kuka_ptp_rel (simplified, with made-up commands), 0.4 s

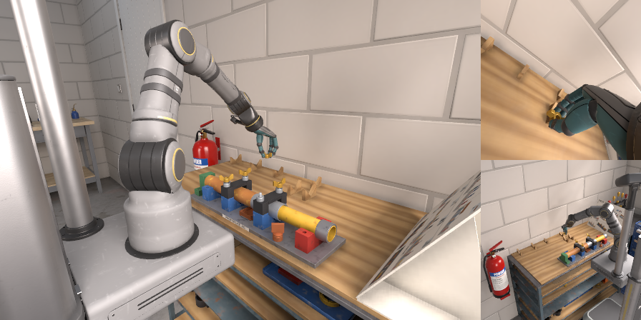R joints -41 23 -21 102 -32 32 67, 535 139 166, 0 0 -100, 94 -33 0, 11, tips 12 27 105, 18 51 106, 3 50 106. Torso joints 575. Base. Camera -129 -468 411, 63 72 -28, 74 -67 -4

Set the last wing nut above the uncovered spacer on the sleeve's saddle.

PTP_REL {A1 -8.15, A2 -7.44, A3 -6.40, A4 10.48, A5 -4.92, A6 13.00, A7 24.32}
GRIP(0.0)
